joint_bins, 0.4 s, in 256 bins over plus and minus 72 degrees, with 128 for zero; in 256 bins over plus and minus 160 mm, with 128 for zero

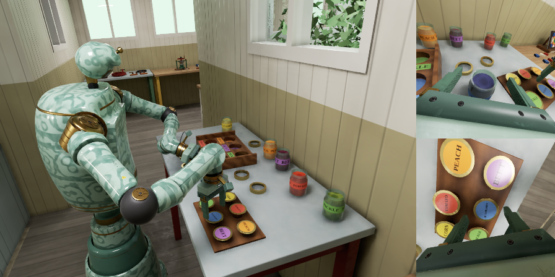R joints 60 54 -61 108 -149 116 -120, 444 -287 65, -1 -1 -100, -78 -63 1, 78. L joints 67 24 -100 118 11 -87 -65, 479 -26 112, 86 -39 -34, -41 -91 0, 100. Torso joints 354. Base. Camera 337 -1038 662, 12 91 -40, 99 -16 -6

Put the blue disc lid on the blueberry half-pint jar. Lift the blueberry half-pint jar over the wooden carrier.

127 128 128 127 128 127 128 181 127 127 127 125 126 130 129 232 128 128 128 128
